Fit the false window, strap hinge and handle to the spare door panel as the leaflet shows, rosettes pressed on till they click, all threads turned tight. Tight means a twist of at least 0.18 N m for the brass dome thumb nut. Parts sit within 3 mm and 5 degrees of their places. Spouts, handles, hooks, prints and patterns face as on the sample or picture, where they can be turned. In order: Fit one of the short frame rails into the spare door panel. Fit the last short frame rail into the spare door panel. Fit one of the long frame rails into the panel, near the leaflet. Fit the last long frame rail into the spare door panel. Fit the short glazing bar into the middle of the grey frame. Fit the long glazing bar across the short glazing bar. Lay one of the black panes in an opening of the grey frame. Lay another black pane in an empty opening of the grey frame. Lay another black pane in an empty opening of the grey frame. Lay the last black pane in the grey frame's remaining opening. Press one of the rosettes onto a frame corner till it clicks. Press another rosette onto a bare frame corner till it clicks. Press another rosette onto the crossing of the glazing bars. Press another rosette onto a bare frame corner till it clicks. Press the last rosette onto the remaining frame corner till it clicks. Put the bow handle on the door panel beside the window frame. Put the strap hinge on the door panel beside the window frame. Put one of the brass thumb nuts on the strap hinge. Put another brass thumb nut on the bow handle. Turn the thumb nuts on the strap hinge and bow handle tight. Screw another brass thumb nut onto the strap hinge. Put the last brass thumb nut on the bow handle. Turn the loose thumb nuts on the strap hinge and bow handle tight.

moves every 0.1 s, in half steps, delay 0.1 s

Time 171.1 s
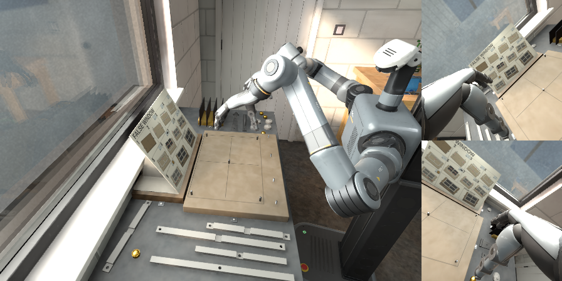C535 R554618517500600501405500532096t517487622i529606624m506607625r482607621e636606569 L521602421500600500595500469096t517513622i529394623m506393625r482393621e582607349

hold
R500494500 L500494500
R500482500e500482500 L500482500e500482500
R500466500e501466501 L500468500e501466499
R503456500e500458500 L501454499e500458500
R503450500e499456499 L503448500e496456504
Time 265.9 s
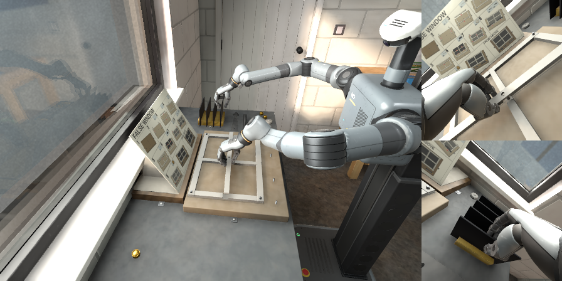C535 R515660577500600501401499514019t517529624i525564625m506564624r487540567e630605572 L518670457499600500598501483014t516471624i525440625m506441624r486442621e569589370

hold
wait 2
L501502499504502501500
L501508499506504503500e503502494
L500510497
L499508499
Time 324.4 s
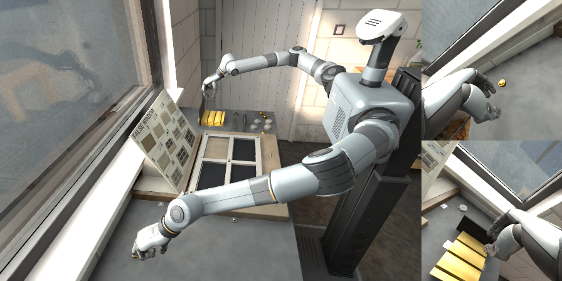C535 R492647580500600501401500514018t517530623i525564625m506564625r487540567e607592575 L449674354499600500599502513033t517478623i526428625m506429625r487460567e558590351

B527500500
B512500500
hold
hold
hold
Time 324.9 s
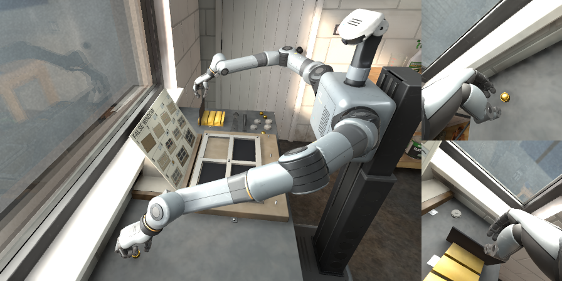C535 R486646581500600501401500514018t517530623i525564625m506564625r487540567e600592576 L444673355498600500599502513033t517478623i526428625m506429625r487460567e551590352

hold
hold
hold
hold
hold
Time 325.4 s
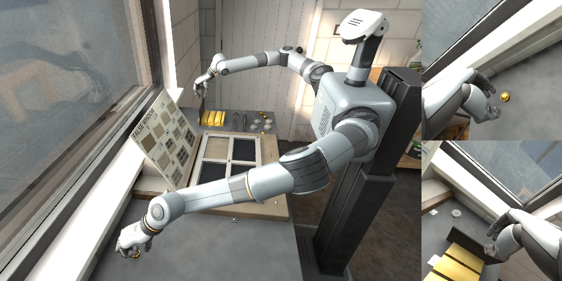C535 R486646581500600501401500514018t517530623i525564625m506564625r487540567e600592576 L443673355498600500599502513033t517478623i526428625m506429625r487460567e551590352

hold
R497512500
R496522499
R499524499
R499520501
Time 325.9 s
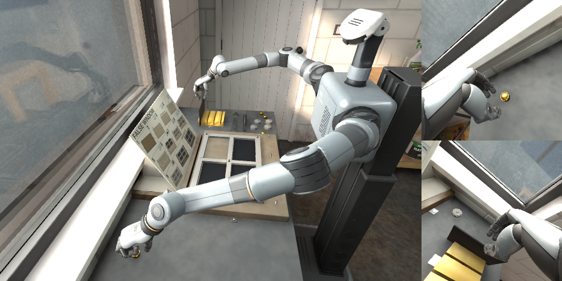C535 R485650581500600501401500514018t517530623i525564625m506564625r487540567e599593576 L443673355498600500599502513033t517478623i526428625m506429625r487460567e551590352

R500512500
hold
R500500500
hold
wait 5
R500508497
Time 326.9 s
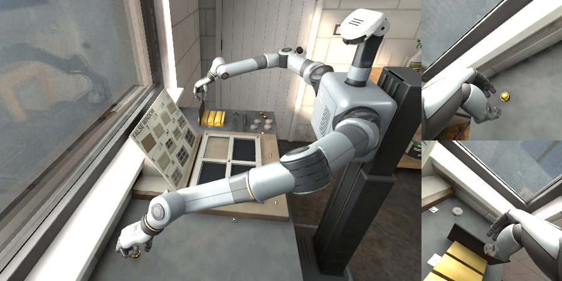C535 R485652581500600501401500514018t517530623i525564625m506564625r487540567e599594576 L443673355498600500599502513033t517478623i526428625m506429625r487460567e551590352

R500520497499502501500
R499532499
R500538500500500500500
R501530501
R501518501
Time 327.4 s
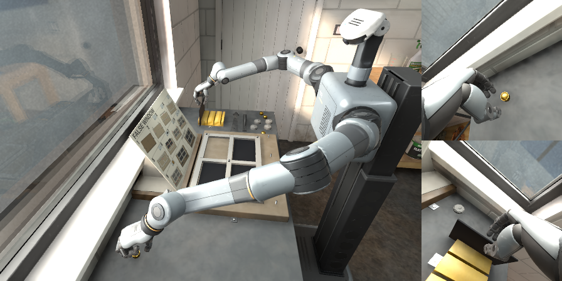C535 R485659581499600501401499514018t517530623i525564625m506564625r487540567e598597576 L443673355498600500599502513033t517478623i526428625m506429625r487460567e551590352

R501508499
hold
hold
hold
Rt500505500i499495500m500494500
hold
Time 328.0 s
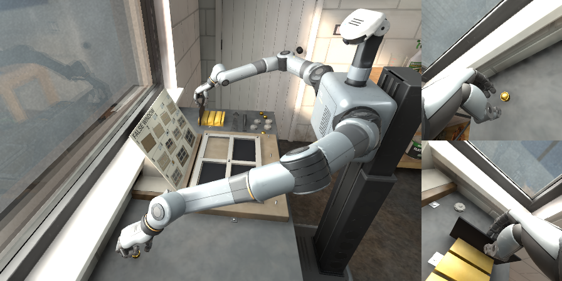C535 R485660581499600501401499514016t517530623i525563625m506563625r487540567e598597576 L443673355498600500599502513033t517478623i526428625m506429625r487460567e551590352

Ri499494499m500494499
Rt500504500i499494499m500494499
Rt500504500i500495500m500494500
hold
Rt500499500i500496500m500501500
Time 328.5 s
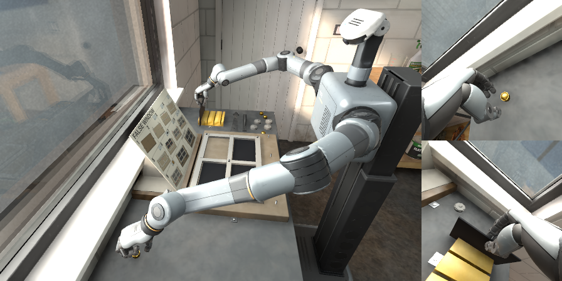C535 R485660581499600501401499514002t517536624i524555625m506554625r487540567e598597576 L443673355498600500599502513033t517478623i526428625m506429625r487460567e551590352

Rt500504498i500499499m500498498
Rt501512496i500496498m500494497r500500498
Rt502519493i499493497m500491496r500500497
Rt502519494i499492497m500491496
Rr500500497
Rm500491495r500500497
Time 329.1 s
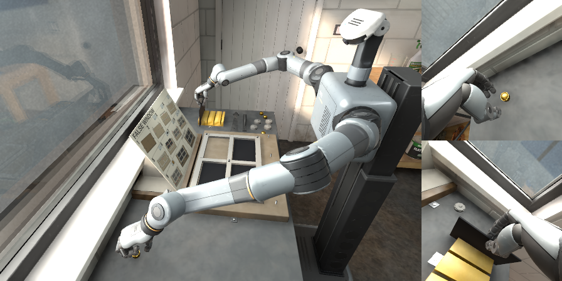C535 R485660581499600501401499514000t516538623i524554624m506554624r487540564e598597576 L443673355498600500599502513033t517478623i526428625m506429625r487460567e551590352

Rt503517493m500490495
Rr500500497
R500486500
R500464500
R500446500r500501498
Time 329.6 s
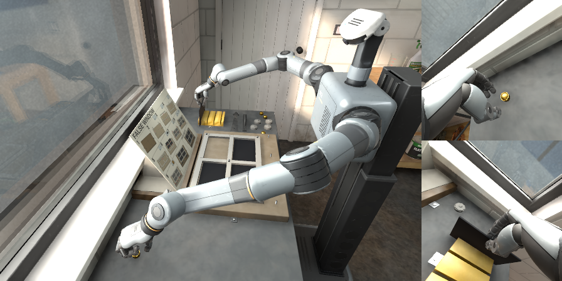C535 R485658581499600501401499514000t517539623i524554624m506554624r487540560e598596576 L443673355498600500599502513033t517478623i526428625m506429625r487460567e551590352

R501440501
R506446484
R516462455500500497500i499491496r500501498
R523476429
R528484412498500496500e514480502
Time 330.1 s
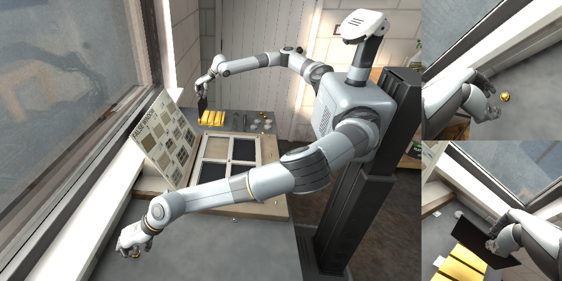C535 R487646574500600501401500514000t517539623i524555624m506553624r487542557e602591577 L443673355498600500599502513033t517478623i526428625m506429625r487460567e551590352

R533490403500500494500
R533492400500500494500
R531494402500500494500
R531496402497500495500
R534500399497498495500
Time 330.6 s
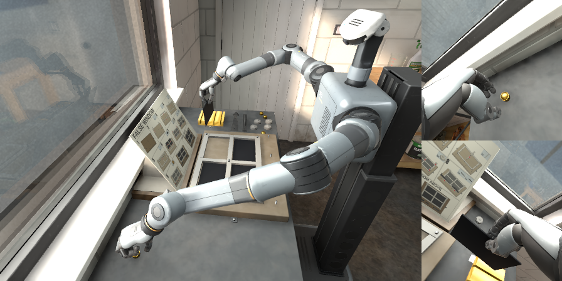C535 R496643548504600501401504515000t517539623i524555624m506553624r487542556e603589577 L443673355498600500599502513033t517478623i526428625m506429625r487460567e552590352

R534500399500498494500
R533500400500500494500
R533504400498500496500e467508489
R531506399498500496500e460506485
R531506402500500494500e454514483
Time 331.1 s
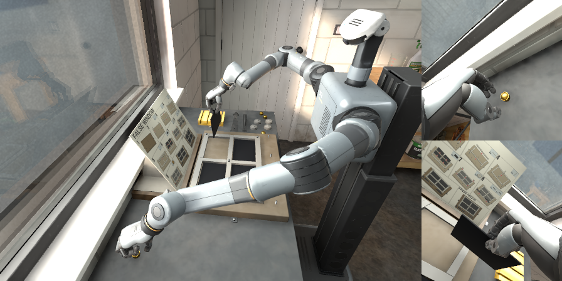C535 R505644520508600500401508514000t517539623i524555624m506553624r487542556e595591574 L443673355498600500599502513033t517478623i526428625m506429625r487460567e551590352

R531508402498498493500
R533512403
R528514418498500496500
R519518439
R512514465500500497500
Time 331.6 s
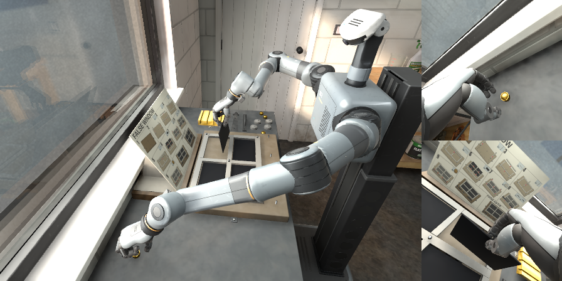C535 R513647495513599499402513514000t517539623i524555624m506553624r487542556e582598568 L443673355498600500599502513033t517478623i526428625m506429625r487460567e552590352

R506506487
R501500499t501516494r500501500
hold
hold
hold
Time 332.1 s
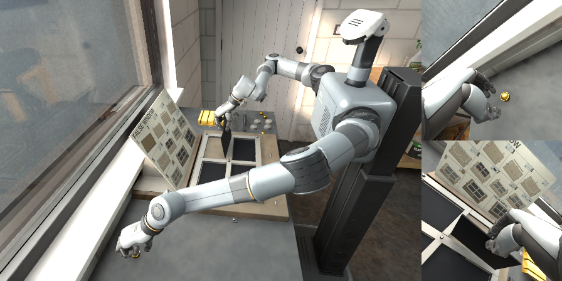C535 R514649492513599499402514514000t517539623i524555624m506553624r486543556e581598567 L443673355498600500599502513033t517478623i526428625m506429625r487460567e552591352

hold
hold
hold
R503500500500490506500
R505502497501482511500
R505506497500486508500
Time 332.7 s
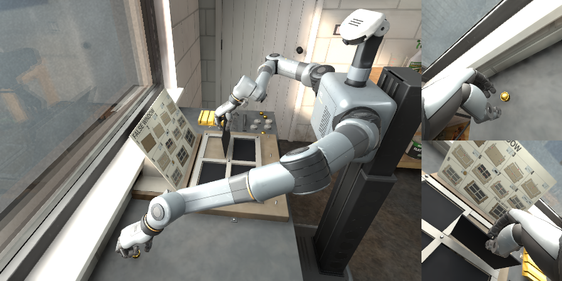C535 R514649491509600500401509507000t517539623i524555624m506553624r486543556e583599568 L443673355498600500599502513033t517478623i526428625m506429625r487460567e552591352

R503508500
R500510500
R500512500
R500514500
R500512500
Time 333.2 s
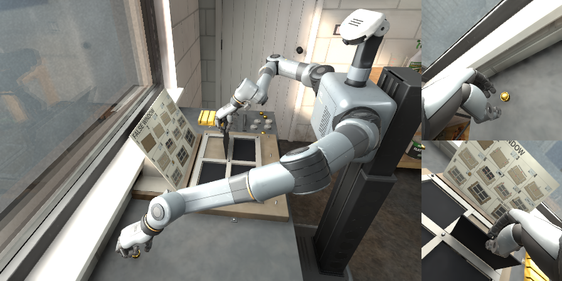C535 R514652491508600500400508505000t517539623i524555624m506553624r486543556e583600569 L443673355498600500599502513033t517478623i526428625m506429625r487460567e552591352

R494508500499506499500
R487506502498510496500
R482504502501512493500
R483502501501512493500
R492502500
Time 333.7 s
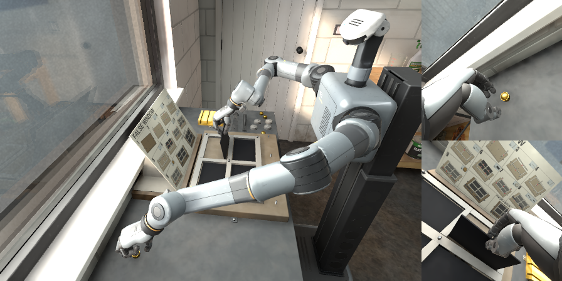C535 R511654492513599499402513513000t517539623i524554624m506553624r486543556e580602566 L443673355498600500599502513033t517478623i526428625m506429625r487460567e552590352

hold
hold
Rt502512496i499493498m500492496
R500502500t501504499i500498499m500497499
Rt500499500i500501500m500501500
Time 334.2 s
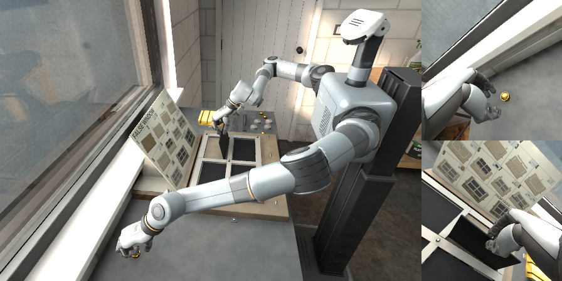C535 R511654492513599499402513514000t517538623i524554624m506553625r486543556e580602566 L443673355498600500599502513033t517478623i526428625m506429625r487460567e552591352

Rt500499500
Rt500498500i500502500m500502500
Rt500498500i500502500m500502500
Rt500494500i501506500m500508500r500499502
R500500500t500489500i501511500m500513500r500499505
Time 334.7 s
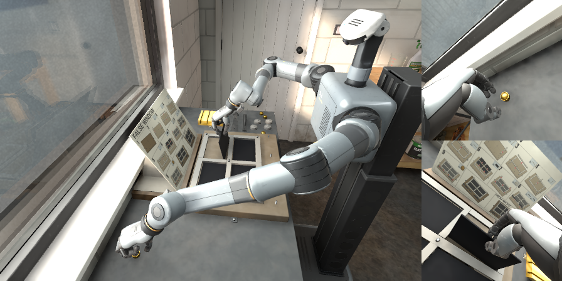C535 R511654492513599499402513514007t517535623i525558624m506557625r486543557e580602566 L443673355498600500599502513033t517478623i526428625m506429625r487460567e552591352

Rt500484500i501516500m500517500r500497507
Rt500482500i502518500m500518500r500498507
Rr500499505
Rr500500503
hold
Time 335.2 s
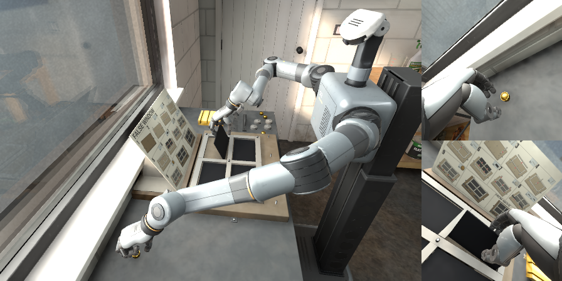C535 R511654492513599499402513514049t517514623i527579624m506579625r487540566e580602566 L443673355498600500599502513033t517478623i526428625m506429625r487460567e552591352

Rr500500501
R500500500
R496502502
R493506502e496498496
R489510501e494500495
R486512501e493504493
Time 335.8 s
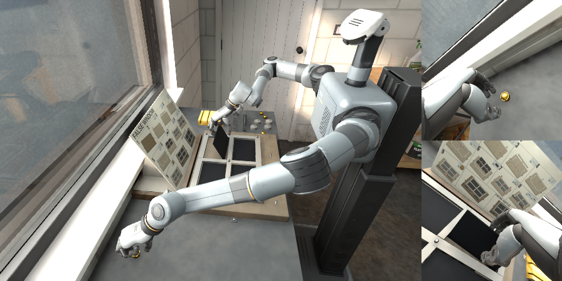C535 R510655492513599499402513514050t516513623i527580624m506580625r487540567e579602565 L443673355498600500599502513033t517478623i526428625m506429625r487460567e551590352

R486514504e494508495
R485516505e494508495
R483518504e494508495
R485520502e494508495
R486522501
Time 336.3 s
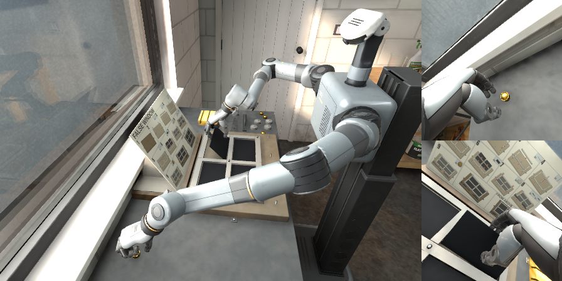C535 R505660493513599499402513514050t516513623i527580624m506580625r487540567e577604564 L443673355498600500599502513033t517478623i526428625m506429625r487460567e551590352

R487522502
R487522502
R490524502
R490522502i500500501
R490518502
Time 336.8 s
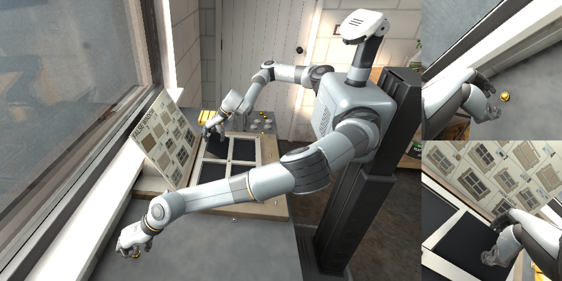C535 R502666493513599499402513514050t516513623i527580624m506580625r487540567e576607563 L443673355498600500599502513033t517478623i526428625m506429625r487460567e552590352

R493514502
R496512499
R499508499i500500499
R500502500
R499498501
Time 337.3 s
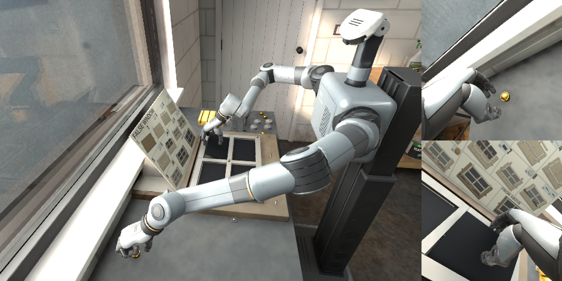C535 R500670493513599499402513514051t516513623i527580625m506580625r487540567e575609562 L443673355498600500599502513033t517478623i526428625m506429625r487460567e552590352

R493498502
R490498502
R489498501
R489500501
R490500502
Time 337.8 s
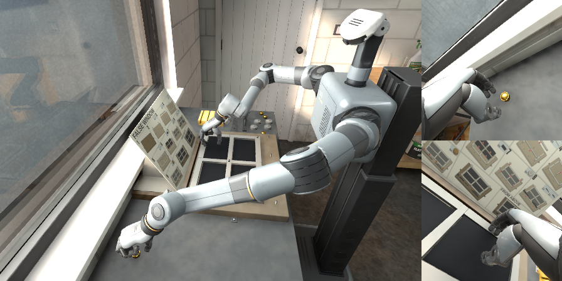C535 R498669494513599499402513514051t516513623i527580624m506580625r487540567e574609561 L443673355498600500599502513033t517478623i526428625m506429625r487460567e552590352

R490500502
R489500501
R493500502
hold
hold
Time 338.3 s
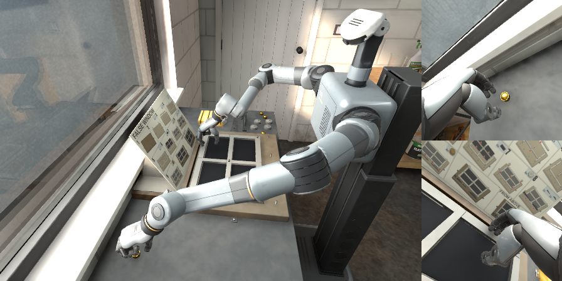C535 R496670494513599499402513514051t516513623i527580624m506580625r487540567e574609560 L443673355498600500599502513033t517478623i526428625m506429625r487460567e552590352

R500500500
R500498500t500498500i500502500m500502500
R500486500
R504472504
R524468521500500503500
R545472543e548468543
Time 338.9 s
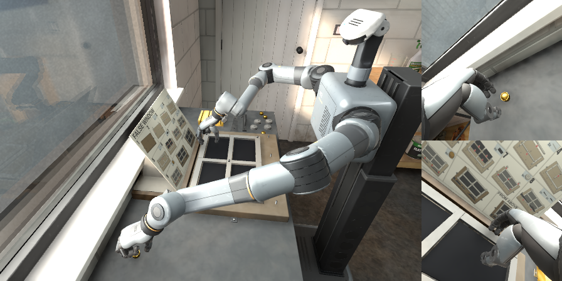C535 R496666495512599499402512514054t516512623i527582624m506582625r487540567e576607563 L443673355498600500599502513033t517478623i526428625m506429625r487460567e552590352

R551480572500500506500
R539486591502500507500
R511494599502500507500
R478498599500500506500
R451502593500500506500
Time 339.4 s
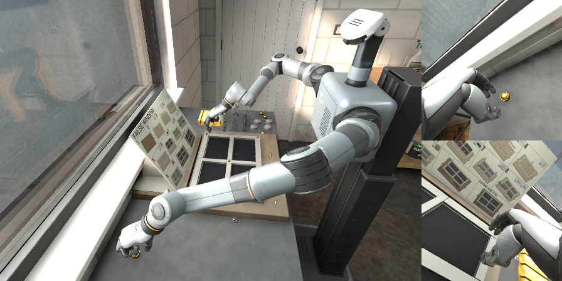C535 R504662518506600500401506514054t516511623i527582624m506582625r487540567e595599574 L443673355498600500599502513033t517478623i526428625m506429625r487460567e551590352

R435506584500500506500
R425506578500500506500e480502493
R419506572500500506500
R414508566503502505500
R411510560503502505500
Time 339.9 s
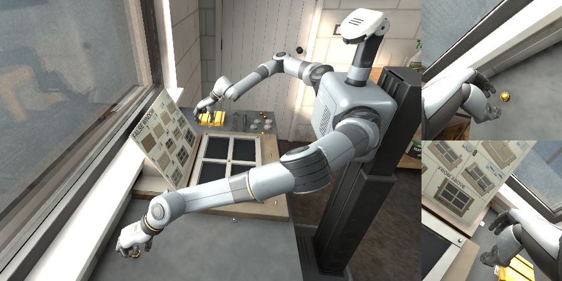C535 R485663540502600500401502514054t516511623i527582624m506582625r487540567e589600572 L443673355498600500599502513033t517478623i526428625m506429625r487460567e551590352

R408512557502500504500
R411512552500500506500
R431514538
R453516525
R475524513
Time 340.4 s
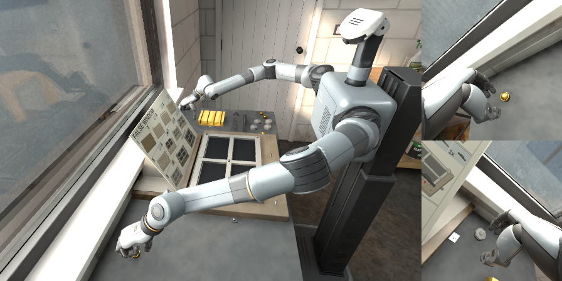C535 R463666554499600500401499514054t516511623i527582624m506582625r487540567e576606563 L443673355498600500599502513033t517478623i526428625m506429625r487460567e551590352

R492530500e488508489
R500534497
R500530500
R500520500
hold
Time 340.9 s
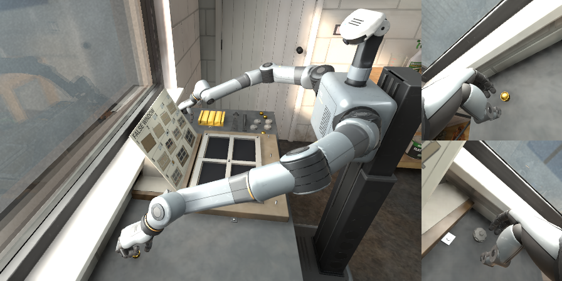C535 R461674555498600501401498514054t516511623i527582624m506582625r487540567e574609561 L443673355498600500599502513033t517478623i526428625m506429625r487460567e551590352

hold
hold
hold
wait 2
R490506493500484500500
R478512486501470501500
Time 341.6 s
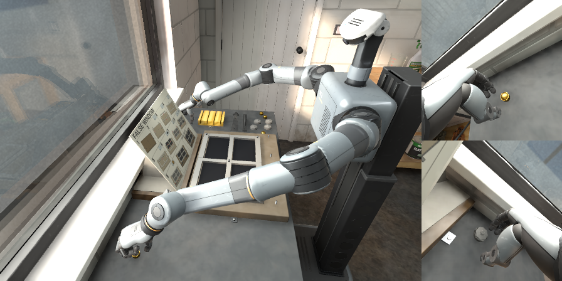C535 R460675554498600501400498509054t516511623i527582624m506582625r487540567e573609560 L443673355498600500599502513033t517478623i526428625m506429625r487460567e551590352

R471514482501466501500
R472516483500468500500
R484520488500480500500
R494524495
R500524500
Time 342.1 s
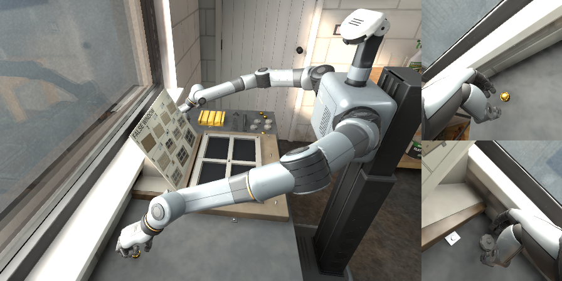C535 R455681551498600501401498487054t516511623i527582624m506582625r487540567e567613552 L443673355498600500599502513033t517478623i526428625m506429625r487460567e551590352

R500518500500500500500
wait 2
R501500499
hold
Rt500504500i500497500m500497500
Rt500506500i499495500m500495500
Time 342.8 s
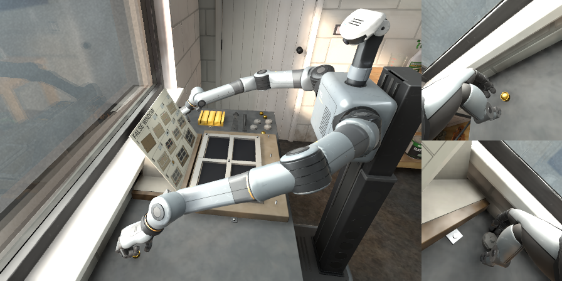C535 R455683550498600501401498487054t516511623i527582624m506582625r487540567e566614551 L443673355498600500599502513033t517478623i526428625m506429625r487460567e551590352

Rm500495500
Rt500504500i500495500m500495500
Rt500504500i500496500m500495500
Ri500496500m500495500
Rt500503500i500496500m500495500
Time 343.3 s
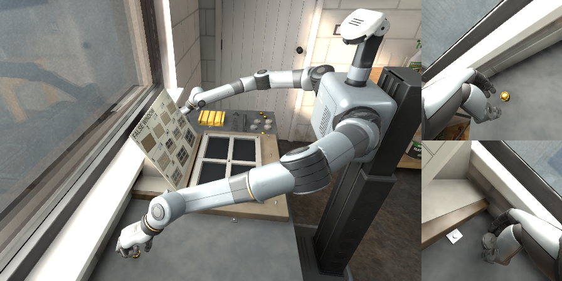C535 R455683550498600501401498487040t516518623i526575624m506574625r487540567e566614551 L443673355498600500599502513033t517478623i526428625m506429625r487460567e551590352

Rt500499500i500496500m500499500
Ri500496500
Ri500496500
Rt501504500i500501500m500498499
Rt501509499i500499500m500496499r500500498
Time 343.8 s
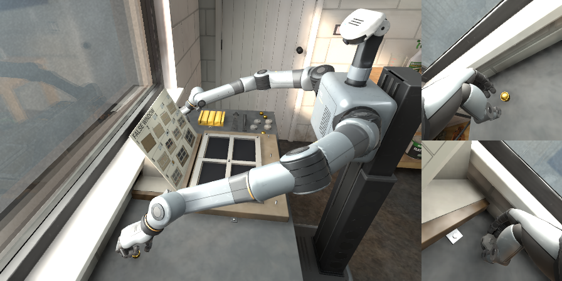C535 R455683551498600501401498487038t516517623i526570625m506573625r487540567e567614551 L443673355498600500599502513033t517478623i526428625m506429625r487460567e551590352

Rt501508499r500500497
Ri500497499m500496499
Rt500507499i500496499m500495499r500500497
Rt500508499r500500497
Rt500509499i500496500m500494499
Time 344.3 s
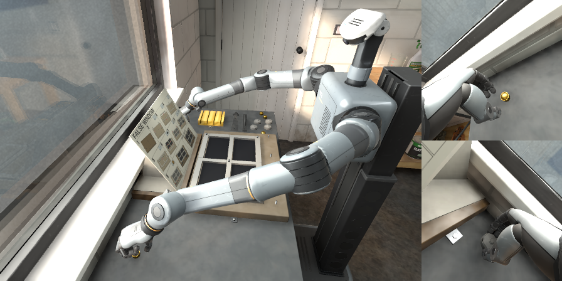C535 R455683551498600501401498487036t517519623i526571624m506572625r487540562e567614551 L443673355498600500599502513033t517478623i526428625m506429625r487460567e551590352

R501498501r500500497
R501488501
R501480501
R508478500i500496499r500501498
R518482498
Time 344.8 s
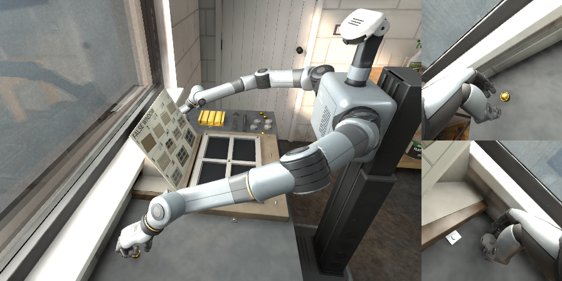C535 R456680550498600501401498487035t516520624i526571625m506571625r487540559e568612553 L443673355498600500599502513033t517478623i526428625m506429625r487460567e551590352

R524486497
R524486497r500501498
R515492498e512486516
R506492500
R503466497
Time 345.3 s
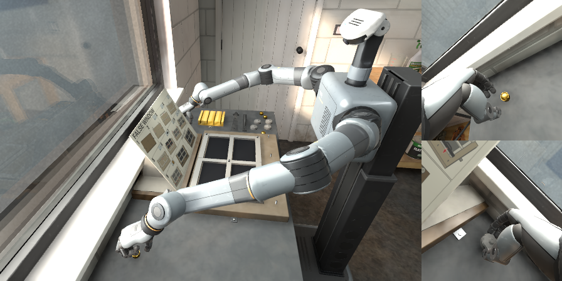C535 R460677550498600501401498487035t516519624i526571625m506571625r487542556e572609559 L443673355498600500599502513033t517478623i526428625m506429625r487460567e551590352

R507434493500498500500
R516412488
R527404479500498500500
R534402471500496500500
R539408465499496499500t501511498i500496499m500494498r500501500e531452525
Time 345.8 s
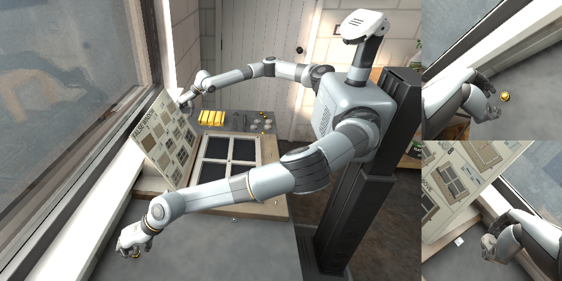C535 R466654545497600501401497485035t516519624i526571625m506571625r487542556e579599566 L443673355498600500599502513033t517478623i526428625m506429625r487460567e551590352

R543412458499496499500t501513498i500495499e528454520
R547420454499496499500m500493498e528460517
R556444443500494497500t501514498i500493499m500492498
R564468434500492497500
R567492428499492499500
